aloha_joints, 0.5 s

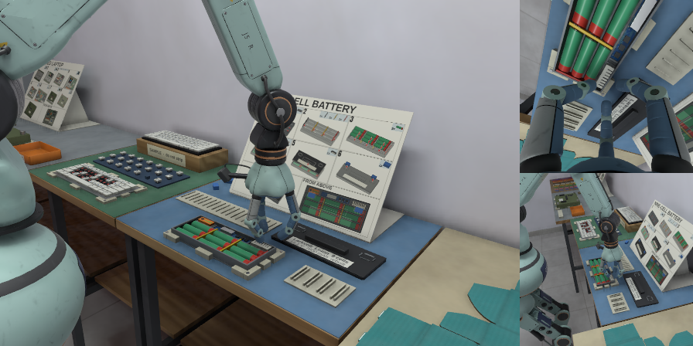R joints 23 33 115 8 24 -33, 386 -178 51, 0 0 -100, 100 5 0, 34, tips 0 -25 146, 22 12 146, -22 13 146. Torso joints 274. Base. Camera -168 -658 442, 69 63 -34, 68 -73 2
[0.406, 0.574, 2.015, 0.133, 0.424, -0.571, 0.24, 0.000, -0.025, 0.146, 0.022, 0.012, 0.146, -0.022, 0.013, 0.146, 0.274, 0.000, 0.000, 0.000]

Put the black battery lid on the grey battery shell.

[0.452, 0.734, 1.603, 0.094, 0.687, -0.535, 0.25, 0.000, -0.026, 0.146, 0.023, 0.013, 0.146, -0.022, 0.013, 0.146, 0.274, 0.000, 0.000, 0.000]
